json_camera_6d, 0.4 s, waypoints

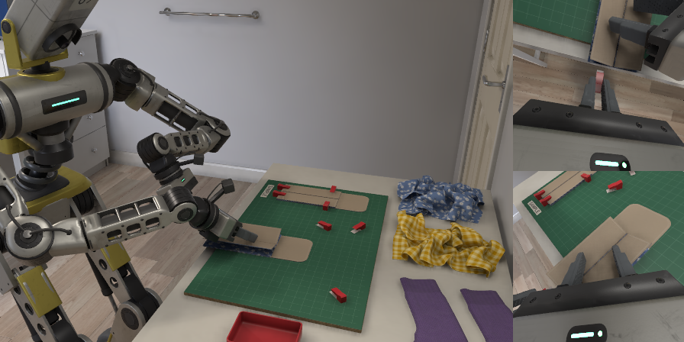R -29 145 1186, 63 36 69, 62 31 -72, 49. L -146 121 1244, 49 85 21, -29 38 -88, 12. Base. Camera 638, 0 -92 -39
{"right": {"position": [-0.029, 0.145, 1.186], "rotation": [0.474, -0.880, 0.027, 0.619, 0.312, -0.721], "gripper": 0.049}, "left": {"position": [-0.146, 0.121, 1.244], "rotation": [0.823, -0.371, -0.430, -0.287, 0.381, -0.879], "gripper": 0.012}, "base": [0.000, 0.000, 0.000]}

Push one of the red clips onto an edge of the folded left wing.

{"right": {"position": [-0.029, 0.157, 1.191], "rotation": [0.470, -0.882, 0.028, 0.619, 0.307, -0.723], "gripper": 0.049}, "left": {"position": [-0.142, 0.129, 1.247], "rotation": [0.824, -0.370, -0.429, -0.287, 0.379, -0.880], "gripper": 0.000}, "base": [0.000, 0.000, 0.000]}
